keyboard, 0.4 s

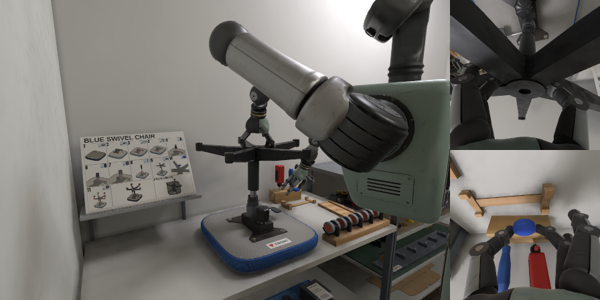R 398 456 1327, -19 92 35, -89 0 -47, 33, tips 0 -27 145, 23 78 145, 0 24 147, -23 77 145. L 121 167 986, -3 93 37, -99 2 -14, 60, tips 0 41 144, 23 -78 145, 0 -37 147, -23 -88 141. Base. Camera 568, 0 17 99, 100 2 0

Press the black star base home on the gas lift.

R> x15 L> r2 w1 x15
